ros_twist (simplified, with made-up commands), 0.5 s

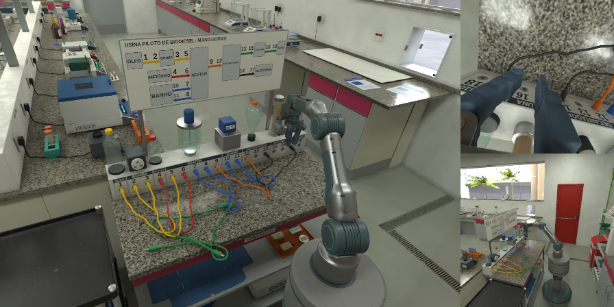R 694 -155 134, -1 -1 -100, -14 99 0, 26. Base. Camera -476 642 962, 78 -30 -55, -34 -94 4

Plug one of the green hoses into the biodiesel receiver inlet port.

twist: {linear: {x: -0.125, y: 0.239, z: 0.052}, angular: {x: 0.01, y: -0.09, z: 0.00}}
gripper: {position: 0.026}
cmd_vel: {linear: {x: 0.000, y: 0.000}, angular: {z: 0.000}}
